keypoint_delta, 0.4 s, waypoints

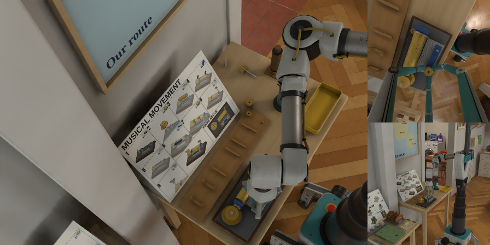R 88 1260 353, 0 100 -1, 74 -1 -67, 21, tips 0 -17 198, 15 7 199, -14 9 198. Base. Camera 2134, -10 88 46, 99 12 0

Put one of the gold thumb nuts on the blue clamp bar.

R499500499538499500464500504t500514495i481490493m518488492 B500500500
